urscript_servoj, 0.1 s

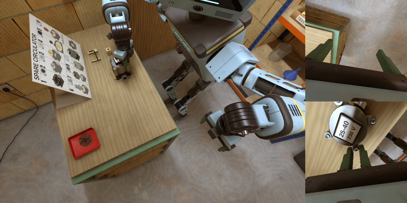R joints 146 24 -107 106 -66 79 127, 445 -74 144, -1 0 -100, -78 -62 0, 16. L joints 59 114 -12 121 119 -98 23, 307 463 231, 0 0 -100, 0 100 0, 110. Torso joints 405. Base. Camera 589 470 838, -21 -36 -91, -89 46 3
servoj([2.5401, 0.4190, -1.8748, 1.8539, -1.1433, 1.3750, 2.2172]) # right
rq_move(217) # right
servoj([1.0374, 1.9858, -0.2074, 2.1042, 2.0764, -1.7153, 0.4092]) # left
rq_move(0) # left
set_torso([0.405])
set_base([0.000, 0.000, 0.0000])

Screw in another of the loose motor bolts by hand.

servoj([2.5184, 0.4240, -1.8438, 1.8647, -1.1698, 1.3950, 2.0054]) # right
rq_move(201) # right
servoj([1.0361, 1.9859, -0.2048, 2.1040, 2.0771, -1.7158, 0.4099]) # left
set_base([0.000, 0.000, -0.0001])
